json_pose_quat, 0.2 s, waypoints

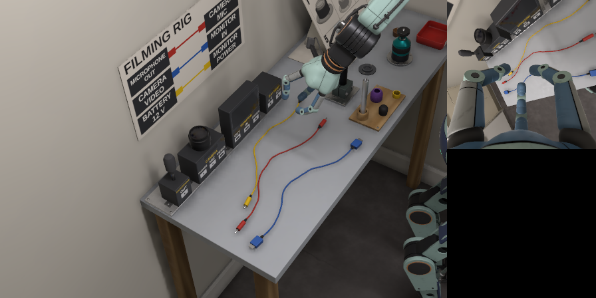R 442 147 237, 54 -2 -84, -84 -8 -54, 36, tips 0 -30 147, 21 12 147, -21 12 147. Base. Camera 233 1287 1309, 24 -64 -73, -96 -25 -9
{"arm": {"position": [0.442, 0.147, 0.237], "rotation": [0.185, -0.703, 0.653, -0.212], "gripper": 0.036, "thumb": [0.000, -0.030, 0.147], "index": [0.021, 0.012, 0.147], "middle": [-0.021, 0.012, 0.147]}, "base": [0.000, 0.000, 0.000]}

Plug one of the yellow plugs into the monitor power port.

{"arm": {"position": [0.475, 0.188, 0.173], "rotation": [0.274, -0.805, 0.510, -0.127], "gripper": 0.006, "thumb": [0.000, -0.018, 0.145], "index": [0.011, 0.007, 0.144], "middle": [-0.011, 0.007, 0.144]}}
